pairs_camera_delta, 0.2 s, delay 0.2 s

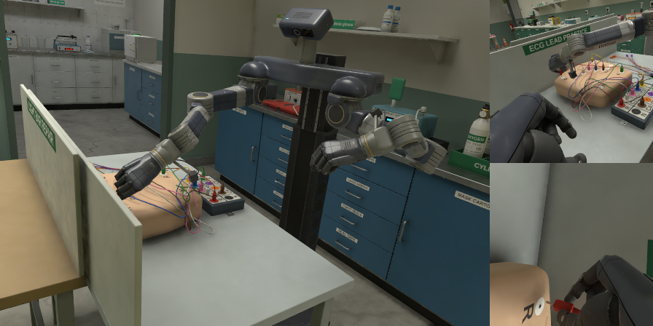R -342 93 1036, -76 56 33, -17 31 -93, 1, tips 17 36 124, 16 59 125, 7 45 62, -10 43 56, -22 42 51. L 206 17 1033, -34 62 70, 94 23 25, 11, tips 15 -28 125, 15 -65 126, 7 -43 74, -10 -41 66, -21 -39 60. Base. Camera 590, 10 -94 -33

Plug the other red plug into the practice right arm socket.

R: position x=-3 y=-2 z=+3 rotation rx=+4.5 ry=-0.1 rz=+1.7 grip=-1 thumb thumb_x=-1 thumb_y=+10 thumb_z=-3 index index_x=+2 index_y=-10 index_z=-3 middle middle_x=+0 middle_y=+0 middle_z=+1 ring ring_x=+0 ring_y=-1 ring_z=+0 little little_x=+0 little_y=+0 little_z=+0 | L: position x=+0 y=+0 z=+0 grip=+1 thumb thumb_x=+0 thumb_y=-1 thumb_z=+0 index index_x=+0 index_y=+0 index_z=+0 middle middle_x=+0 middle_y=+0 middle_z=+0 ring ring_x=+0 ring_y=+0 ring_z=+0 little little_x=-1 little_y=+0 little_z=+0 | base forward=+0 left=+0 turn_left=+0.0
